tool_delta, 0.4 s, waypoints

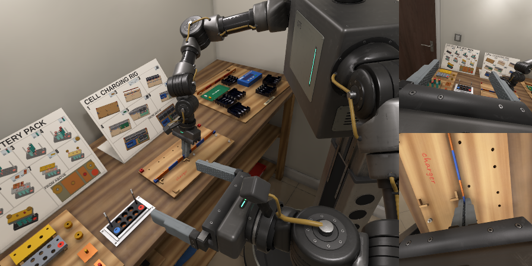R -129 727 766, -15 97 -17, -75 0 66, 2. L -60 335 268, -85 7 53, 53 5 84, 110. Base. Camera 759, -6 63 77, 99 10 0

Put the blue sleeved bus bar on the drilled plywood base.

R501500496500500500512 L500500500 B500500500
